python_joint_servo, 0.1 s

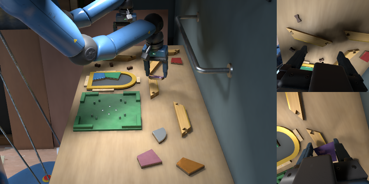R joints -25 32 67 2 -90 -30, 600 43 70, 11 9 -99, 82 -57 4, 64. L joints 15 26 85 -1 -111 58, 567 351 111, 0 0 -100, 95 -30 0, 94. Torso joints 641. Base. Camera 168 -1032 668, 27 82 -51, 95 -32 -1
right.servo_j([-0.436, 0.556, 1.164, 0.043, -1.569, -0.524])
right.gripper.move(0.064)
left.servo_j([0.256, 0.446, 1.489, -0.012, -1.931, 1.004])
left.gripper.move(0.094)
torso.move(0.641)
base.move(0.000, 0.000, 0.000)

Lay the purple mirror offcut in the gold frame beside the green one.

right.servo_j([-0.452, 0.549, 1.174, 0.143, -1.657, -0.821])
right.gripper.move(0.056)
